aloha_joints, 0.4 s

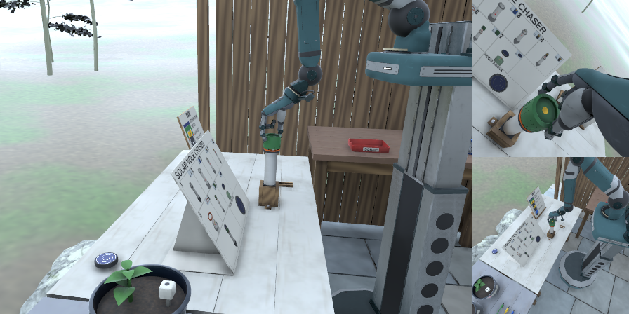R joints 7 52 135 -44 0, 456 -37 249, 0 0 -100, 99 -13 0, 23, tips -7 20 124, 38 74 126, 6 44 70. Torso joints 949. Base. Camera 674 1133 561, -8 -95 -31, -100 8 1
[0.131, 0.903, 2.361, -0.769, 0.003, 0.24, -0.007, 0.020, 0.124, 0.038, 0.074, 0.126, 0.006, 0.044, 0.070, 0.949, 0.000, 0.000, 0.000]

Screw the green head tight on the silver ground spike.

[0.131, 0.903, 2.361, -0.770, 0.002, 0.15, 0.005, 0.025, 0.124, 0.029, 0.068, 0.124, 0.006, 0.044, 0.070, 0.949, 0.000, 0.000, 0.000]
